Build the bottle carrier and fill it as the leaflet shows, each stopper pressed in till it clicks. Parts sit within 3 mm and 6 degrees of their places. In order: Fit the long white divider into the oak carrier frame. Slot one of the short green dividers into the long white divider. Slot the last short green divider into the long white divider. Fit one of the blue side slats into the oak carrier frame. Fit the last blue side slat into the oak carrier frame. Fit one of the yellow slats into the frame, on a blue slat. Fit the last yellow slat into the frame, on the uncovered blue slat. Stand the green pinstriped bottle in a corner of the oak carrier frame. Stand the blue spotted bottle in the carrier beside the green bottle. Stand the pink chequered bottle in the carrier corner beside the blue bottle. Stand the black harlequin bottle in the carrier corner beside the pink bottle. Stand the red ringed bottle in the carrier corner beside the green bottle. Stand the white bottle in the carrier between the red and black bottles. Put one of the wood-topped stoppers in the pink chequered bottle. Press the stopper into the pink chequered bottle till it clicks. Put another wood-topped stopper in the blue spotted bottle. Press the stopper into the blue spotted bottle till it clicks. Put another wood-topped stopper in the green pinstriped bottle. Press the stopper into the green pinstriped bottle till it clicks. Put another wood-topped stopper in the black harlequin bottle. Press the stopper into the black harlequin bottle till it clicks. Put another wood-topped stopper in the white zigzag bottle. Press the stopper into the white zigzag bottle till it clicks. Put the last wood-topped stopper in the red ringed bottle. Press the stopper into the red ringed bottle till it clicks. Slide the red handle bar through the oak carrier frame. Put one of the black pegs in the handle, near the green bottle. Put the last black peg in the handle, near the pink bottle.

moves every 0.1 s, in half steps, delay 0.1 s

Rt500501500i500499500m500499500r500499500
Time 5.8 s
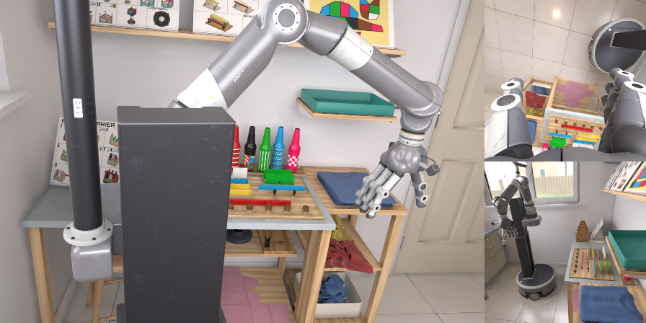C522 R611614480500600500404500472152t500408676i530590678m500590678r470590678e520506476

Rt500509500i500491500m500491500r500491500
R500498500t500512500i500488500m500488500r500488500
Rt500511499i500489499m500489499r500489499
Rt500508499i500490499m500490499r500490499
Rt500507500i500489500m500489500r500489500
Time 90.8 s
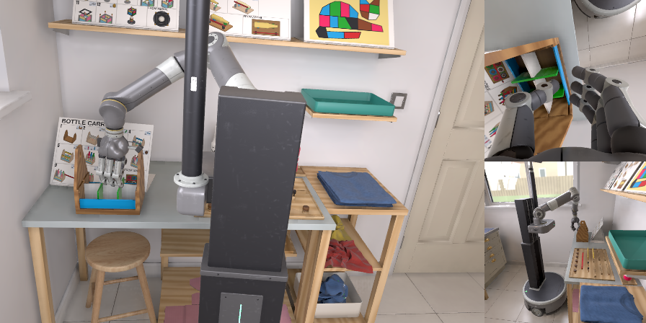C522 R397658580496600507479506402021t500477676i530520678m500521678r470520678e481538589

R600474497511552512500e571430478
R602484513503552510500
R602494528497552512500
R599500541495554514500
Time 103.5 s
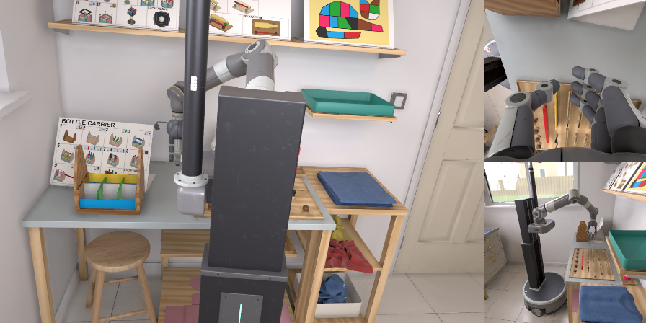C522 R448659637500600495492505600020t500478676i530520678m500521678r470521678e520542597

R604518491506500501500e576478478
R603520490506498501500e572480476
R603524490507498500500e568484474
R603526490507500500500
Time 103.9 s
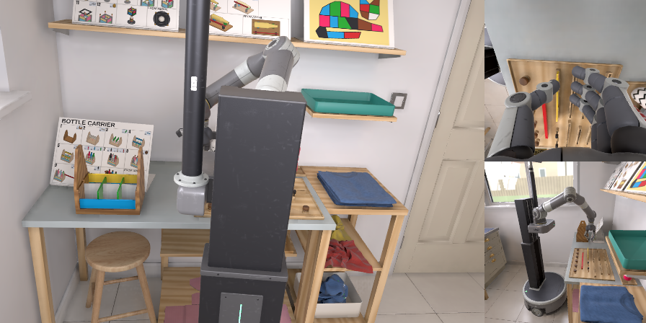C522 R472664635500600500491500600020t500478676i530520678m500521678r470521678e537537592

R602530488507500500500
R600536489507500500500
R586544490507500500500e549508483
R561552494507500502500
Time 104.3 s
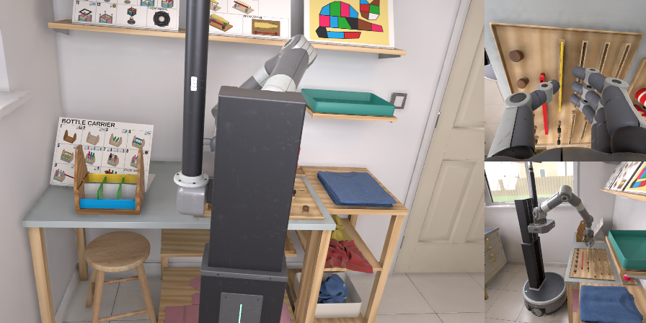C522 R494671633500600506491494599020t500478676i530520678m500521678r470521678e550534586

R533544497506500501500
R513522498
hold
R500500500
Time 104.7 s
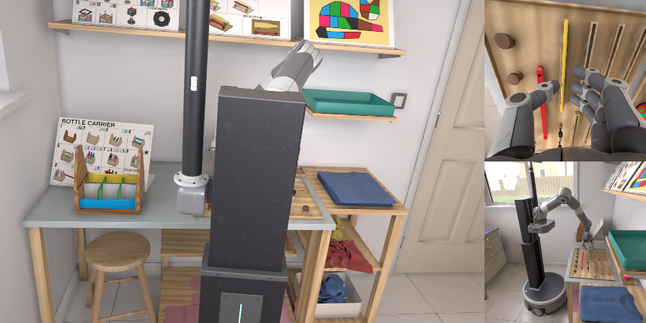C522 R500679632499600509491491599020t500478676i530520678m500521678r470521678e555538585

hold
hold
hold
R500514500t500504500i500495500m500495500r500495500
R500526500
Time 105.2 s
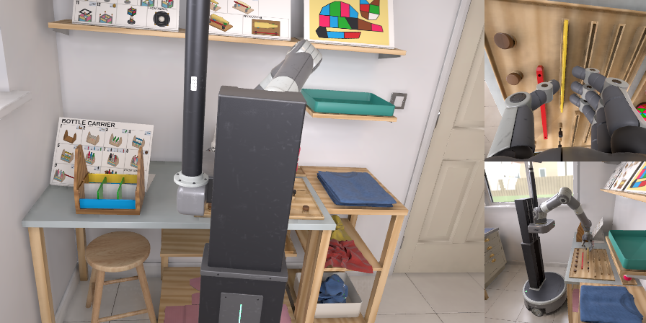C522 R500679632499600509491491599020t500478676i530520678m500521678r470521678e555538585

R497532500t500504500i500495500r500495500
R497530500500502500500t500504500i500495500m500495500r500495500
R499528498t500504500i500495500m500495500r500495500
R500524500t500504500i500495500r500495500
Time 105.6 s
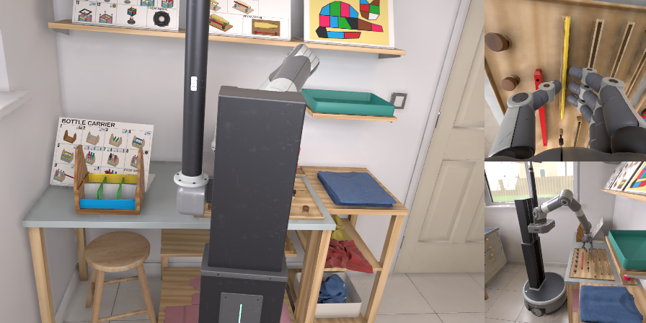C522 R500685632499600509492491599011t500482676i530515678m500516678r470515678e554542588

R503514500t500504500i500495500m500495500r500494500
Rt500504500i500494500m500495500r500494500
R500500500t500499500i500499499m500495500r500499499
Rt500506498i500496498m500498499r500496498
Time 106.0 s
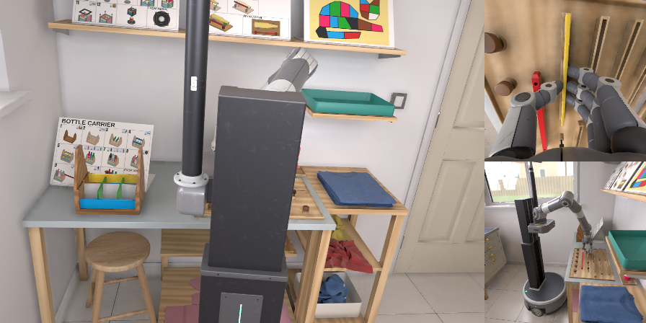C522 R500688632499600509492491599003t500484676i530511679m500511678r470511679e553544590

Rt500517492i500491495m500493496r500491495
Rt500528485i500485493m500487493r500485493
Rt500530484i500484493m500485493r500483493
hold
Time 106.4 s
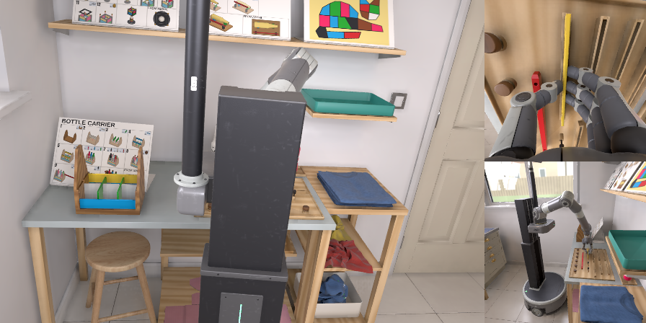C522 R500689632499600509492491599000t500486675i530510678m500510678r470510678e553544590

R500498500t500528485i500484493
R500490500m500485493
R500478500
R499462498500494500500e512476483
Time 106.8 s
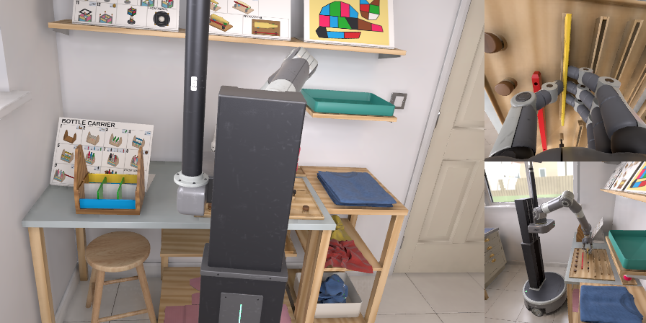C522 R500688632499600509492491599000t500487675i530509678m500510678r470510678e553544589

R498448497500486500500
R488444487498466501500
R476448475498444501500
R467456467498432501500
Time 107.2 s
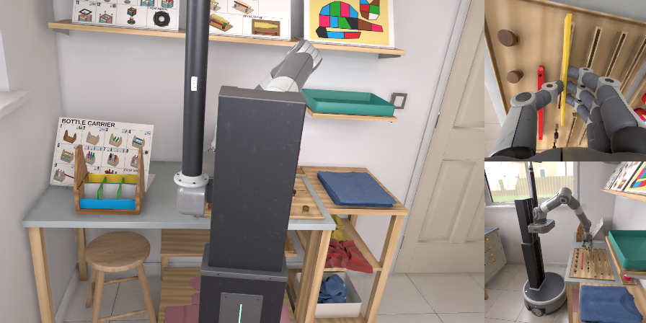C522 R499677631498600509478491597000t500487675i530510678m500510678r470509678e555537585

R461462462498430501500e505482486
R459468459498432501500e503488490
R457470457497432500500e498488494
R455472457498432501500e496490495
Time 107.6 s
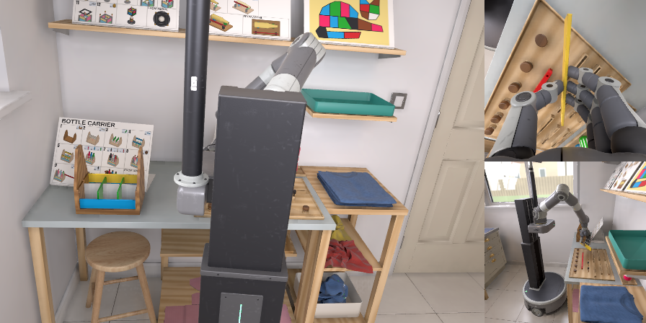C522 R490669623493600506432491573000t500487675i530510678m500510678r470509678e556531581

R453472455498432501500e495492496
R455474454498432501500e492492499
R453474455498430501500e491496502
R453474455498432501500e489500506
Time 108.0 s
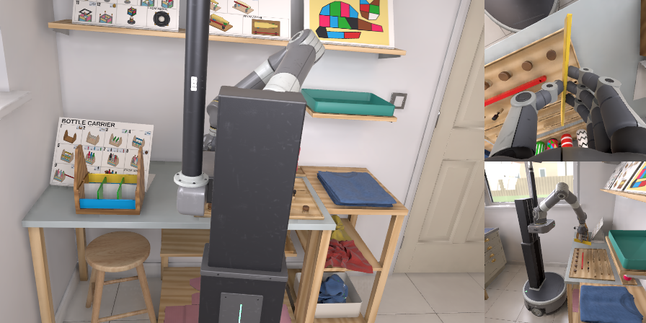C522 R480662613491600501405491528000t500487675i530510678m500510678r470509678e554529580

R453476455498432501500
R452476453497430502500
R452476453497432502500
R452474453498432501500e477502513
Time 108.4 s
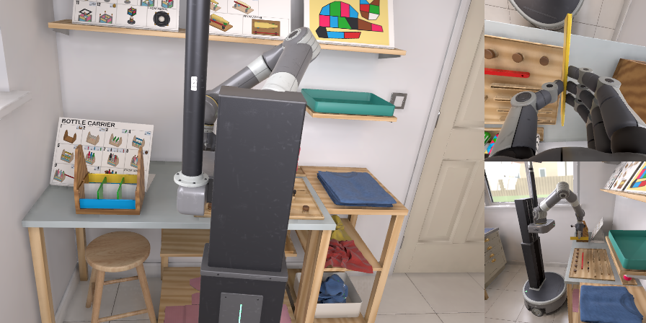C522 R470657602491599495404490475000t500487675i530510678m500510678r470509678e551528582

R451474455498432501500e475504514
R448474454498432504500e468504514
R446474456498432504500e464502515
R443474455498432501500e453502518
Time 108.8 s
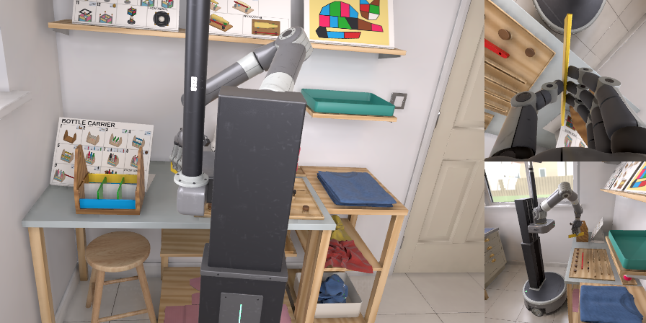C522 R458651592493599490430488430000t500487675i530510678m500510678r470509678e545528584

R435476457498432501500e443504521
R418476464500440503500e427508523
R405480474501452502500e414510523
R396484486504464502500e406514521
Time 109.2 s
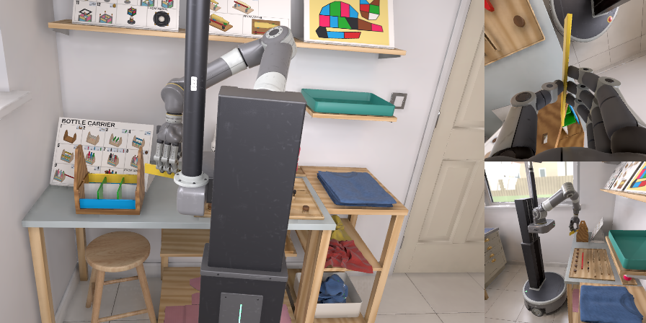C522 R443645583498599487473487405000t500487675i530510678m500510678r470509678e532529589

R394488495504476502500e405516517
R392492504503484500500e403520511
R394496505503488500500e405526507
R393502508502488503500
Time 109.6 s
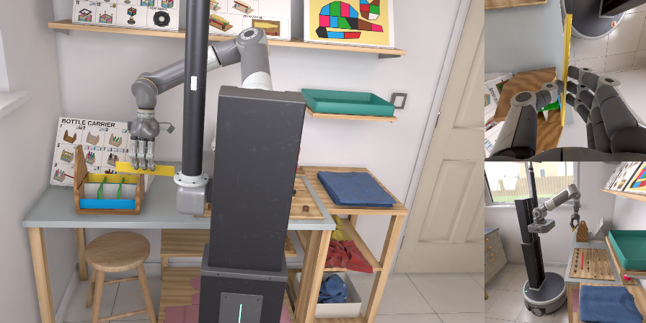C522 R420643581500599489494489401000t500487675i530510678m500510678r470509678e510533593

R393508511502488503500
R397518513501488502500
R404528513501488502500
R432538509501490502500e435548497
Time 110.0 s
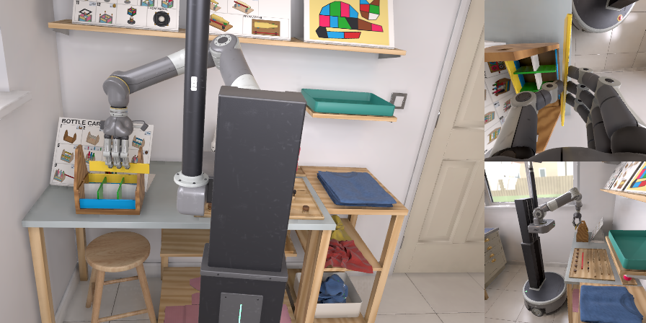C522 R396645584501599489503489401000t500487675i530510678m500510678r470509678e488540592

R464540505501492502500
R488528504
R498510501
hold
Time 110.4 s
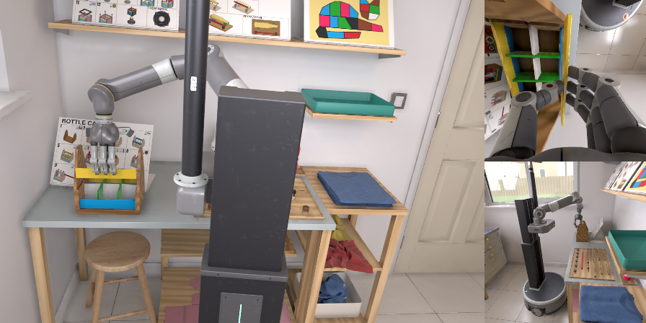C522 R386652585502599489510489401000t500487675i530510678m500510678r470509678e477549592

hold
R501500502
hold
R501502502
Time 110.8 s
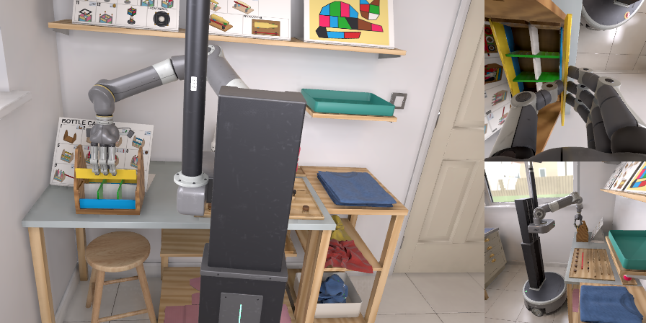C522 R386652585501599490509490401000t500487675i530510678m500510678r470509678e478548592

R501508502498500501500
R501516502
R501522502
R502526499
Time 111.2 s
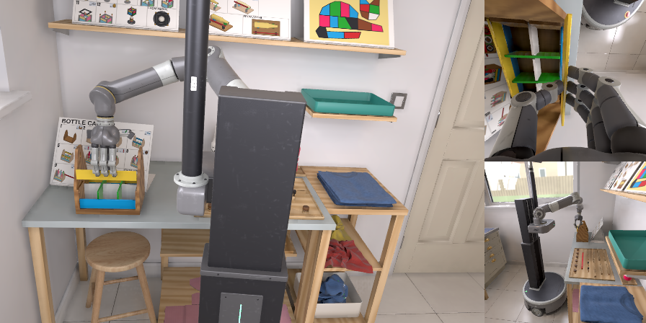C522 R386654585500599489509489401000t500487675i530510678m500510678r470509678e478550592

R502526499
R500526500501500502500
R500526500
R502528499
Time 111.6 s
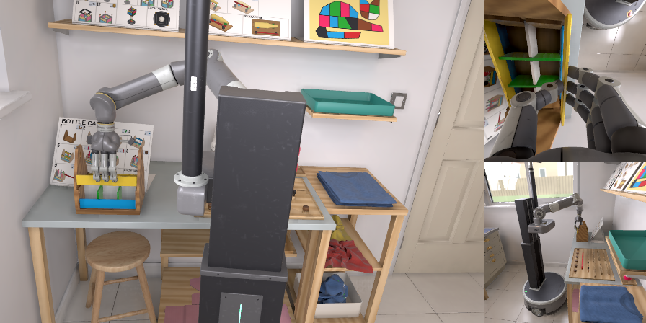C522 R386660585500599489510489401000t500487675i530510678m500510678r470509678e477553593

R501530502
R500534503e498528507
R500542500
R502542499
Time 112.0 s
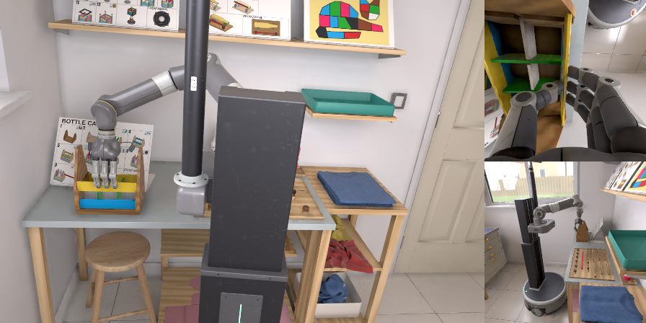C522 R386667585500599489510489401000t500487675i530510678m500510678r470509678e476557594

R502528499
R500514500
R500506500
hold
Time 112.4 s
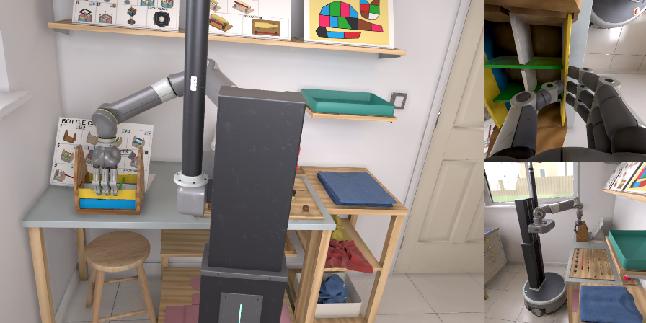C522 R386674585500599489510489401000t500487675i530510678m500510678r470509678e475561594

hold
Ri500485494r500483492
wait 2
Rt500514493i500492497m500492496r500491496
Rt500501500i500499500m500499500r500500501
Rt500498500i500501500m500502500r500502500
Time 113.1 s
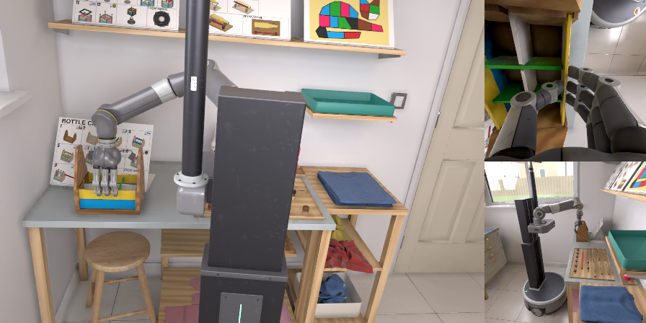C522 R386674585500599490510490401000t500486675i530510678m500510678r470510678e475562594

Rt500498500i500503500m500503500r500503500
Rt500497499i500504499m500504499r500504499
Rt500493500i500509500m500508500r500510500
Rt500492500m500508500r500508500
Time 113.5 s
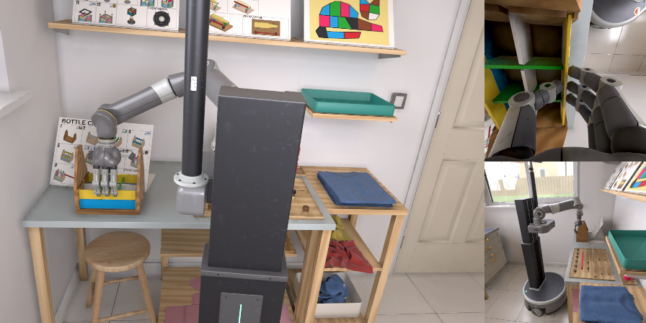C522 R386674585500599490510490401007t500483675i530513678m500513677r470513678e475561594

Rt500495501
hold
hold
hold
